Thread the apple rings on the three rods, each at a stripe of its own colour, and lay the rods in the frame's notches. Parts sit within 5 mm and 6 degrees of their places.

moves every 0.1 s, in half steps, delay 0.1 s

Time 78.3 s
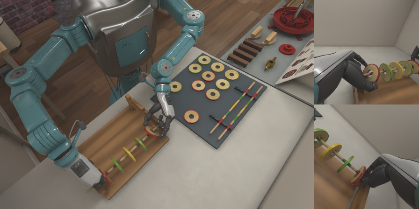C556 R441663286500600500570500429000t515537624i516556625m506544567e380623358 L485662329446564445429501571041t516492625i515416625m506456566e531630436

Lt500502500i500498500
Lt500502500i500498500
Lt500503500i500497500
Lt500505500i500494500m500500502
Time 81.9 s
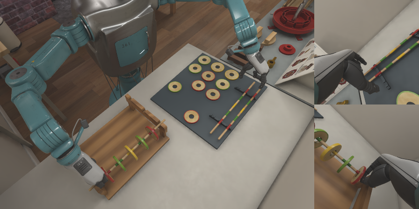C556 R443663288500600500570500429000t515537624i516556625m506544567e380623358 L591669385499600499429500570052t515499625i515408625m506456574e567616476

L516512508
hold
L500500500
hold
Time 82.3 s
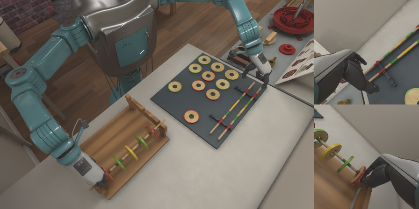C556 R443663287500600500570500429000t515537624i516556625m506544567e380623358 L595672387500600500429500570052t515499625i515408625m506456574e568618477

Rt500503499i500497499 L500504500t500497500i501503500
Rt500501500i500499500 L500518498t500492500i501509500
Rt500499500i500501500 L500526498t500489500i500511500
Rt500499500i500501500 L500518500t500489500i500512500
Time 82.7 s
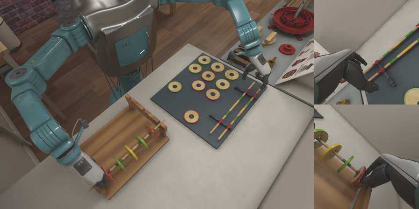C556 R443663288500600500570500429000t515536625i516557626m506544567e380623358 L595674387500600500429500570044t515494625i516414626m506456574e568619477

R500494500t500498500i500502500 Lt500490500i500512500
R498476500t500498500i500503500 Lt500491500i500512500
R500456500t500495500i499505500m500500502 L500500500t500491500i500512500
R502442501i499505500m500499503 Lt500491500i500506500
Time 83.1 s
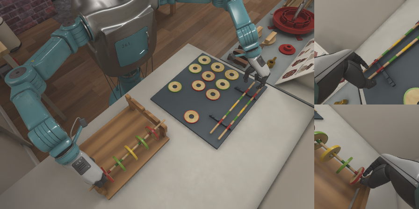C556 R443659287500600500570500429002t515534625i516559625m506544567e380622358 L595675387500600500429500570024t515482625i515429626m506456574e568620477

R512444507m500500505 Lt500490500i500506500
R542458523498500499500m500500505 Lt500498499i500505499m500500499
R572474536m500500502 Lt500499500i500502500m501500500
R591488546497500497500m500500502 Lt500499500i500501500m500500501
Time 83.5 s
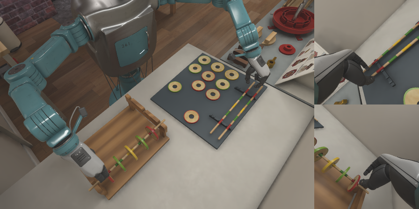C556 R449649291501600499570499429008t515531625i515563626m506544573e382618358 L595675387500600500429500570012t515473624i516436625m506456574e568620477

R598498549497500497500e532488495 Lt500495499i500504499m500500499
R598502551497500497500 Lt500497500i500501500m499500500
R598500551497500497500m500500501 Lt500497499i500502499
R596500551497498497500 Lt500501500i500498500m500500501
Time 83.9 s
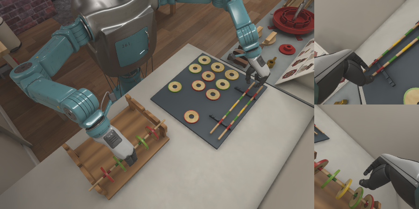C556 R470648301503600497570496429008t515530625i515563626m506543574e389616357 L595675387500600500429500570008t515470624i516438625m506457574e568620477

R596500551495498497500 Lt500499500
R596500551495500497500e559490498
R598500551497500497500e564484503
R598500549497500495500
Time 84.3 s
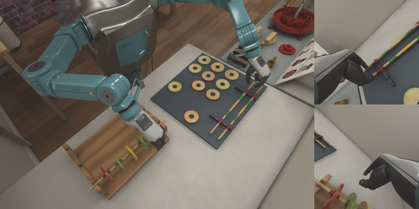C556 R490648312505600494570493429008t515530625i515563626m506543574e401615356 L595675387500600500429500570008t516470624i516437625m506456575e568620477

R598500549
R596502551497500497500
R596502551497498497500
R596512549495498495500e579498520
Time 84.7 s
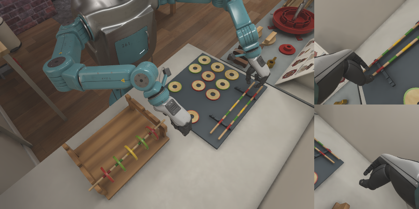C556 R511648323508599492570489430008t515530625i515563626m506543574e417613358 L595675387500600500429500570008t516469624i516437625m506456575e568620477

R593524546e576504525
R586540543497500497500e572516526
R584554544497500497500e573526530
R582560542497500497500e574528536
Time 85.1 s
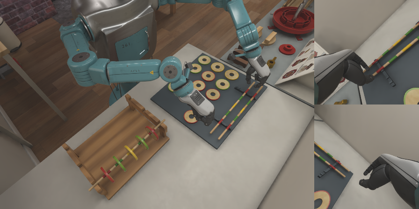C556 R531655332510599490571486430008t515530625i515563626m506543574e434614363 L595675387500600500429500570008t516469624i516437625m506456575e568620477

R580560541497500497500e571534541
R570562535497500497500
R554562528497500497500
R530556515
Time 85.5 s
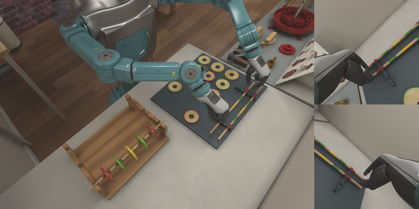C556 R547668341512599489570484431008t515530625i515563626m506543574e449621371 L595675387500600500429500570008t516469624i516437625m506456575e568620477

R510544506
R500524500
hold
hold
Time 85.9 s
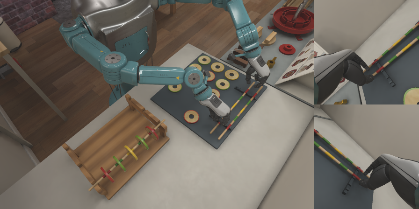C556 R549675342513598488570483431008t515530625i515563626m506543574e453627374 L595675387500600500429500570008t516469624i516437625m506456575e568620477

R500512498 L500512500
R501522498 L500524500
R503528497 L500528500
R503522497 L500524500
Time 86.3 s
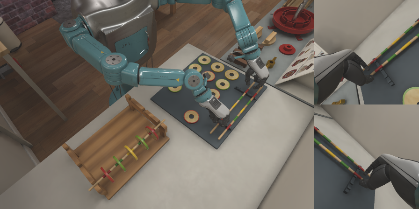C556 R549679342513598488570483431008t515530625i515563626m506543574e453628374 L595678387500600500429500570008t516469624i516437625m506456575e568621477

R500514498 L500514500
R500506500 L500504500
L500500500
hold
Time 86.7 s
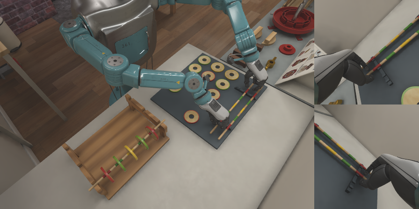C556 R550681341513598488570483431008t515530625i515563626m506543574e454630375 L595681387500600500429500570008t516469624i516437625m506456575e568623477

Rt500503500i500497500 Lt500498500i500501500
Rt500506500i500495500 Lt500496500i500503500
Ri501494500
Rt500505500i501494500 Lt500496500i500503500
Rt500501500i501494500 Lt499497500i500503500
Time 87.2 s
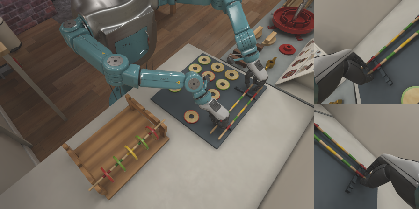C556 R550681341513598488570483431001t515535625i516559626m506543574e454630375 L595681387500600500429500570004t516466624i516439625m506456575e568623477

Ri500494500 Lt499501500i500503500
Rt500503499i500497499 Li500503500
Rt501508498i501495498m500500498 Li500503500
Rm500500497 Li500504500
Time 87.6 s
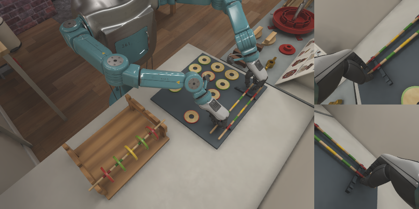C556 R550681341513598488570483431000t515535625i516555626m506543574e454630375 L595681387500600500429500570002t515466624i516442625m506456575e568623477

Rt500508498i501494498m500500497
Rm500500497 Li500504500
Rm500500497
Lt501495499i501503499m500500499
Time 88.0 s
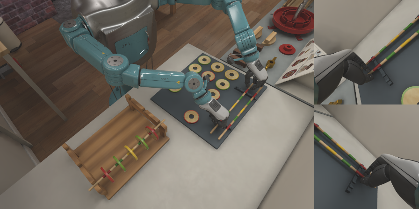C556 R550681341513598488570483431000t515537625i516555626m506544571e454630375 L595681387500600500429500570001t515467624i516446626m506456575e568623477

Rt501507498m500500497 Lt501494498i501503498m500500497
Lt501493498i501504498
Lt500494499m500500497
Lm500500497
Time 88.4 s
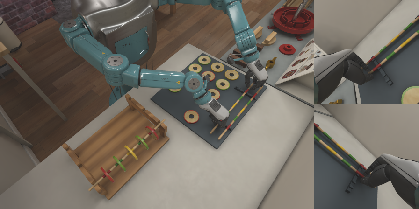C556 R550681341513598488570483431000t515537625i516555626m506544567e454630375 L595681387500600500429500570000t515465624i517446625m506456572e568623477

Lm500500497
Lm500500497
R500496500 L500498500
R498482499 L496482499500500498500m500500498
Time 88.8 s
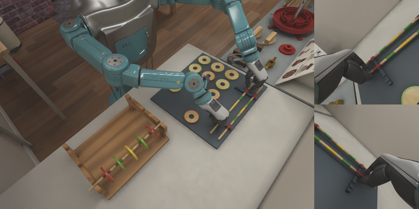C556 R550681341513598488570483431000t515537625i516555626m506544567e454630375 L595681387500600500429500570000t515465624i517446625m506456568e568623477

R489466498 L489464498e499476502
R473456500 L475454498e498470500
R456450498e452460462 L456452498e496470501
R437448494e434456456 L437450494e496468499
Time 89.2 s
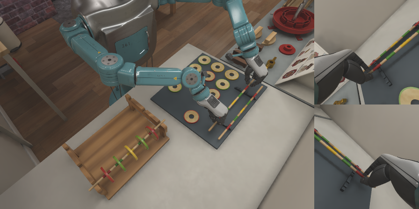C556 R546674341513598488570482431000t515537625i516555626m506544567e451627372 L591674387501600500429501570000t515465624i517446625m506456567e568619477

R422444494e423456454 L424442493
R417442495 L416442493
R415442496 L416444493
R413446496 L414448494
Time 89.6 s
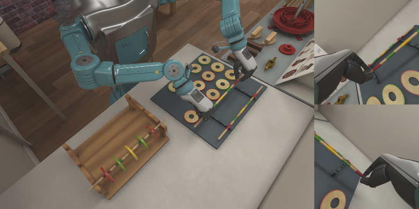C556 R530662340513598487570482431000t515537625i516555626m506544567e435618363 L575662385501600500429501570000t515465624i517446625m506456567e566612477

R409454497 L409454497
R403472500e408480483 L403472500e483468481
R400488505500502502500 L400488503500502502500e481472480
R397496508 L399498506
